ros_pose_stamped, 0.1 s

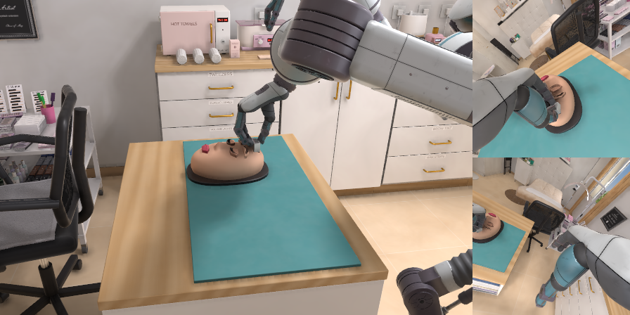R 515 -587 1158, 0 0 -100, 100 0 0, 119, tips 21 -14 152, 30 130 154, 6 130 155. L 641 -231 903, 1 1 -100, -98 -20 -1, 13, tips 21 -40 153, 29 -73 155, 6 -74 154. Base. Camera 679 849 1371, 1 -90 -44, -100 -1 0
right_pose: {position: {x: 0.5153, y: -0.5871, z: 1.1576}, orientation: {x: 0.707, y: 0.707, z: 0.000, w: 0.000}}
right_gripper: {position: 0.1190}
right_thumb: {thumb_x: 0.0213, thumb_y: -0.0136, thumb_z: 0.1519}
right_index: {index_x: 0.0300, index_y: 0.1296, index_z: 0.1536}
right_middle: {middle_x: 0.0057, middle_y: 0.1302, middle_z: 0.1545}
left_pose: {position: {x: 0.6412, y: -0.2306, z: 0.9031}, orientation: {x: -0.774, y: 0.634, z: -0.001, w: 0.005}}
left_gripper: {position: 0.0134}
left_thumb: {thumb_x: 0.0212, thumb_y: -0.0396, thumb_z: 0.1528}
left_index: {index_x: 0.0287, index_y: -0.0729, index_z: 0.1546}
left_middle: {middle_x: 0.0061, middle_y: -0.0737, middle_z: 0.1537}
base: {forward: 0.0000, left: 0.0000, turn_left: 0.000}

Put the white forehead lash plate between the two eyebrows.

right_pose: {position: {x: 0.5153, y: -0.5871, z: 1.1575}, orientation: {x: 0.707, y: 0.707, z: 0.000, w: 0.000}}
left_pose: {position: {x: 0.6411, y: -0.2307, z: 0.9033}, orientation: {x: -0.774, y: 0.634, z: -0.001, w: 0.005}}
left_gripper: {position: 0.0000}
left_thumb: {thumb_x: 0.0213, thumb_y: -0.0386, thumb_z: 0.1528}
left_index: {index_x: 0.0287, index_y: -0.0740, index_z: 0.1546}
left_middle: {middle_x: 0.0071, middle_y: -0.0737, middle_z: 0.1537}
